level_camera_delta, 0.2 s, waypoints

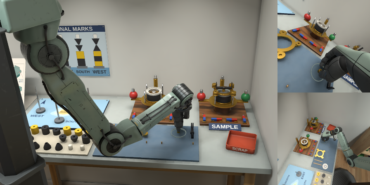R 137 823 1236, 0 100 0, 15 0 99, 13, tips 19 39 149, 31 72 150, 8 70 149, -13 51 68. Base. Camera 878, -3 46 89, 100 6 0

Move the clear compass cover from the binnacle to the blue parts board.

R499476504500500500521t500489500i500511500m500513500r500497508 B500500500
